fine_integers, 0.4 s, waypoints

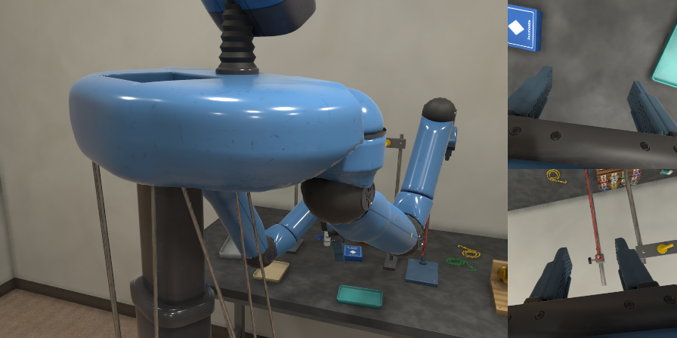R 715 30 444, 66 43 -62, -55 84 0, 55. L 597 260 98, 25 -1 -97, -71 -68 -17, 94. Base. Camera -447 -727 742, 56 79 -26, 82 -58 0
71522,3013,44412,-6439,21601,3105,5506,59656,26023,9821,-27766,12185,-3570,9400,0,0,0

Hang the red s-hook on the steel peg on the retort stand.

done
